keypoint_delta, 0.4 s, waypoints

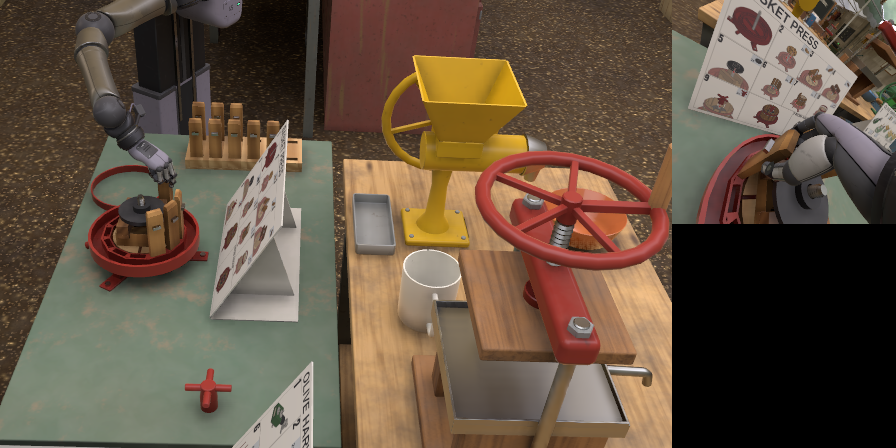R -334 1056 1524, 10 98 15, 88 -1 -48, 19, tips 13 18 105, 13 61 105, 5 37 58, -8 35 51. Base. Camera 1225, 4 60 80, 100 -6 0

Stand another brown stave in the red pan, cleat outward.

R500508500513500492487500506t499504499i499496500m500500501r500500501 B500501500
